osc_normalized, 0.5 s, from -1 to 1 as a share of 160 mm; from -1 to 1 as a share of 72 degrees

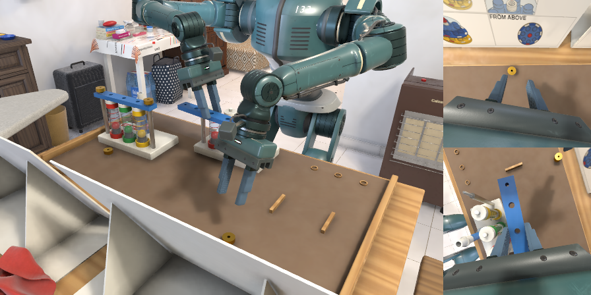R 483 -9 179, 5 34 -94, 99 -11 1, 31. L 672 170 117, 33 -8 -94, -23 -97 0, 41. Base. Camera 1152 466 526, -73 -49 -48, -55 83 0

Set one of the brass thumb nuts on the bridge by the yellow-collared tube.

[-0.398, 0.065, 0.274, 0.003, 0.000, 0.077, 0.99, 0.121, 0.054, -0.332, -0.001, 0.004, 0.166, 0.26, 0.000, 0.000, 0.000]
